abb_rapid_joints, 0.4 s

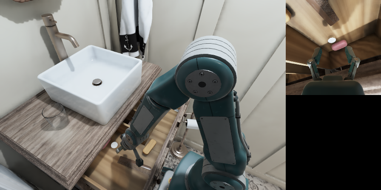R joints -7 19 143 25 -5 6, 392 38 127, 38 1 -93, 37 91 16, 52. Camera 159 283 803, 34 -62 -70, -87 -50 2
MoveAbsJ [-6.8,18.6,143.5,24.8,-4.6,5.6], vmax, fine, tool0;
g_MoveTo 51.9;

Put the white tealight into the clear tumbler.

MoveAbsJ [-6.6,33.2,141.3,17.5,-27.9,1.0], vmax, fine, tool0;
